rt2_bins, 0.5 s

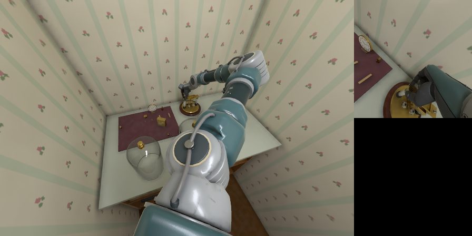R 229 -758 137, 1 1 -100, 71 -70 0, 8, tips 19 31 124, 15 63 125, 7 44 69, -10 41 62, -22 40 56. Base. Head -73 49. Camera 74 -82 698, 20 -63 -75, -95 -30 0

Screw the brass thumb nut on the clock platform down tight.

0 128 128 128 128 128 128 238 114 132 128 141 125 128 128 128 128 128 128 128 128 128 128 128 128 128 128 128
